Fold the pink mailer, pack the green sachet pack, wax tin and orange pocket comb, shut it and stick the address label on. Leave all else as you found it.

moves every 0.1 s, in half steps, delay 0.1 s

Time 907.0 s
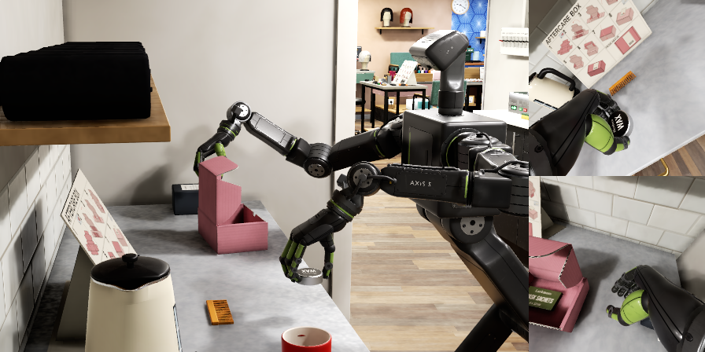C511 R460608780515588455402508482026t515527624i521567626m504568626r488568621l472570609e542602814 L522621603500600500600500510049t515486624i521422625m504422626r488428622l472410609e620574586

Re500496500 L499486595502510499500e463490503
L490492596502508499500
L488494596500508500500t500483498i500510499
L488494596500508500500
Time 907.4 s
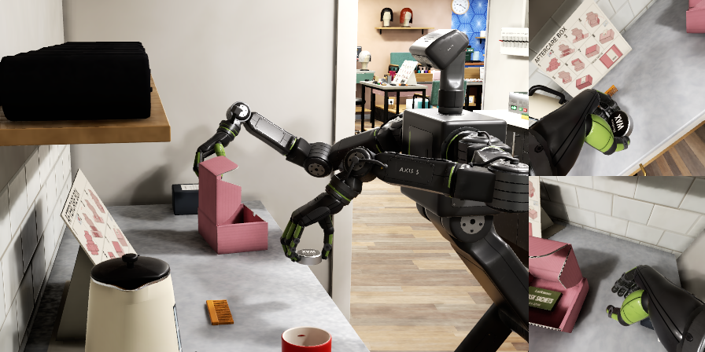C511 R460609780515588455402508482026t515527624i521567626m504568626r488568621l472570609e542601814 L521617623500600500600500503049t515486624i521422625m504422626r488428622l472410609e613573587

L488496596500508500500
Re497500499 L486496597500508500500e425494522
L486496597502508499500e423492526
L487494594500508500500e422494534
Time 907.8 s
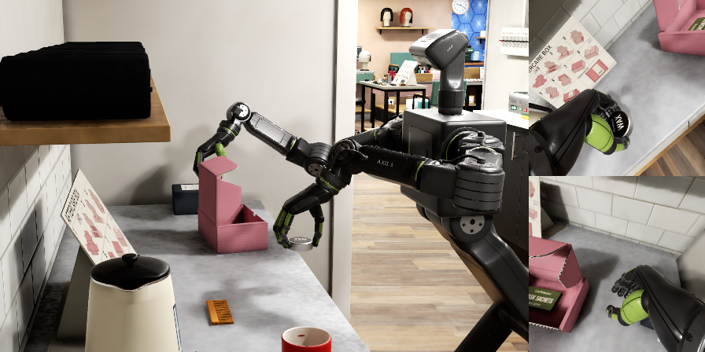C511 R460609780515588455402508482026t515527624i521567626m504568626r488568621l472570609e542602814 L518617645500600500600500497049t515486624i521422626m504422626r488428622l472410609e598573590

L487494594500508500500e421494540
L488496593500508500500e422496546
L487494594501508502500e426494548
L487496594501506502500
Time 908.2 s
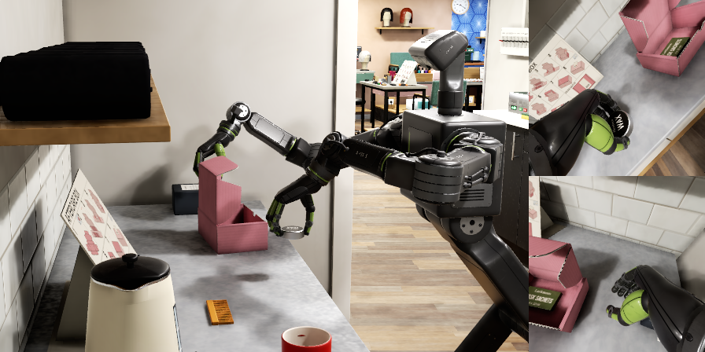C511 R460609780515588455402508482026t515527624i521567626m504568626r488568621l472570609e542602814 L514616668500600500599500490049t515486624i521422626m504422626r488428622l472410609e576571601

L487494594501506502500
L487496594500508500500
L484496593500508500500
L483496592e441490577
